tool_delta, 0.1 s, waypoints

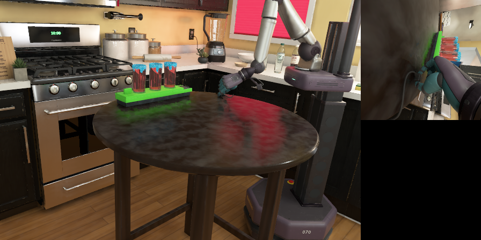R 243 385 1579, -45 73 52, -76 0 -65, 8, tips 14 30 124, 19 64 125, 6 44 66, -10 40 58, -21 40 52. Base. Camera 1308, 2 33 94, 100 -6 0

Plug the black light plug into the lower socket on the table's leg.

R491498491500500500492t504524491i501477490m500501498r499501500l500501499 B500500500
